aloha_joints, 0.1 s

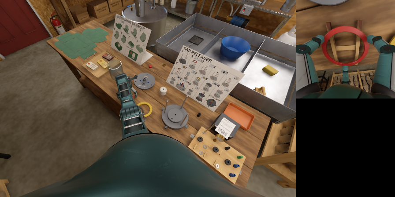R joints -18 40 48 -8 -49 -168, 630 171 25, 0 0 -100, -99 -16 0, 119, tips 0 -68 153, 58 34 153, -58 34 153. Torso joints 705. Base. Head 1 57. Camera 100 2 786, 54 1 -84, 3 -100 0
[-0.323, 0.700, 0.835, -0.139, -0.851, -2.930, 0.80, 0.000, -0.068, 0.153, 0.058, 0.034, 0.153, -0.058, 0.034, 0.153, 0.705, 0.000, 0.000, 0.000, 0.026, 1.001]

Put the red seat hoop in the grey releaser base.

[-0.323, 0.701, 0.824, -0.140, -0.840, -2.928, 0.70, 0.000, -0.052, 0.154, 0.032, 0.021, 0.152, -0.032, 0.021, 0.152, 0.731, 0.000, 0.000, 0.000, 0.026, 1.001]
